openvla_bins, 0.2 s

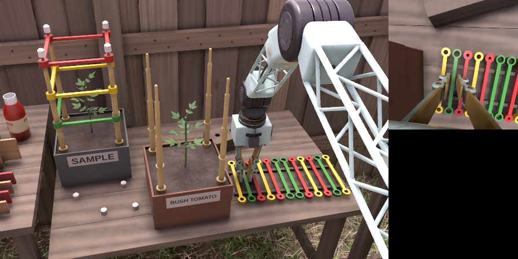R 185 163 1435, -2 81 58, 99 -5 10, 21. Base. Camera 1000, 1 -81 -58

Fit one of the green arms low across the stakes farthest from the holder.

128 128 128 128 128 128 0 128 128 128
